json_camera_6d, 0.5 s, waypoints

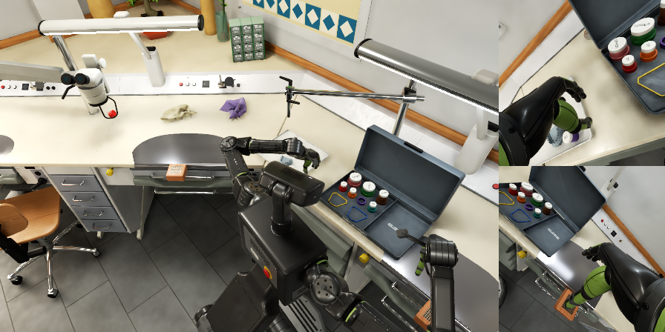R 555 292 1052, 6 70 71, 63 -58 52, 96, tips 15 -12 123, 21 106 124, 4 106 125, -13 107 122, -28 104 102. L 289 14 1572, 6 70 72, -75 51 -43, 42, tips 15 -19 124, 23 -75 125, 6 -75 125, -10 -40 66, -22 -39 59. Base. Camera 1235, -6 -70 -71
{"right": {"position": [0.555, 0.292, 1.052], "rotation": [-0.778, -0.417, 0.470, 0.626, -0.582, 0.520], "gripper": 0.096, "thumb": [0.015, -0.012, 0.123], "index": [0.021, 0.106, 0.124], "middle": [0.004, 0.106, 0.125], "ring": [-0.013, 0.107, 0.122], "little": [-0.028, 0.104, 0.102]}, "left": {"position": [0.289, 0.014, 1.572], "rotation": [0.660, 0.508, -0.553, -0.748, 0.509, -0.426], "gripper": 0.042, "thumb": [0.015, -0.019, 0.124], "index": [0.023, -0.075, 0.125], "middle": [0.006, -0.075, 0.125], "ring": [-0.010, -0.040, 0.066], "little": [-0.022, -0.039, 0.059]}, "base": [0.000, 0.000, 0.000]}

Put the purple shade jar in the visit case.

{"right": {"position": [0.554, 0.292, 1.051], "rotation": [-0.778, -0.416, 0.471, 0.626, -0.582, 0.519], "gripper": 0.096, "thumb": [0.015, -0.012, 0.123], "index": [0.021, 0.106, 0.124], "middle": [0.004, 0.106, 0.125], "ring": [-0.013, 0.107, 0.122], "little": [-0.028, 0.104, 0.102]}, "left": {"position": [0.210, -0.008, 1.611], "rotation": [0.676, 0.497, -0.544, -0.734, 0.515, -0.442], "gripper": 0.043, "thumb": [0.015, -0.018, 0.124], "index": [0.023, -0.075, 0.125], "middle": [0.006, -0.076, 0.125], "ring": [-0.010, -0.040, 0.066], "little": [-0.022, -0.039, 0.059]}, "base": [0.000, 0.000, 0.000]}
